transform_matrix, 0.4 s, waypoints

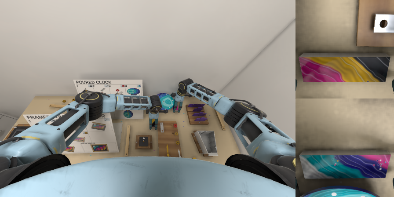R 518 -218 22, -1 8 -100, -100 -1 1, 112, tips 19 -75 126, 19 75 126, -19 75 126, -19 -75 126. L 390 -38 20, -1 1 -100, -100 -1 1, 112, tips 18 75 126, 19 -75 126, -19 -75 126, -19 75 126. Base. Head 0 57. Camera 124 -1 707, 54 0 -84, 0 -100 0
right matrix: 0.007 -1.000 -0.008 0.518 -0.997 -0.008 0.081 -0.218 -0.081 0.007 -0.997 0.022; gripper: 0.112; thumb: 0.019 -0.075 0.126; index: 0.019 0.075 0.126; middle: -0.019 0.075 0.126; ring: -0.019 -0.075 0.126
left matrix: 0.007 -1.000 -0.006 0.390 -1.000 -0.007 0.005 -0.038 -0.005 0.006 -1.000 0.020; gripper: 0.112; thumb: 0.018 0.075 0.126; index: 0.019 -0.075 0.126; middle: -0.019 -0.075 0.126; ring: -0.019 0.075 0.126
base: 0.000 0.000 0.000
head: 0.001 1.001

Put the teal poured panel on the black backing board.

right matrix: 0.008 -1.000 -0.003 0.519 -0.997 -0.008 0.079 -0.218 -0.079 0.002 -0.997 0.015; middle: -0.019 0.076 0.126
left matrix: 0.007 -1.000 -0.002 0.390 -1.000 -0.007 0.003 -0.037 -0.003 0.002 -1.000 0.014; middle: -0.019 -0.074 0.127
head: 0.004 1.000
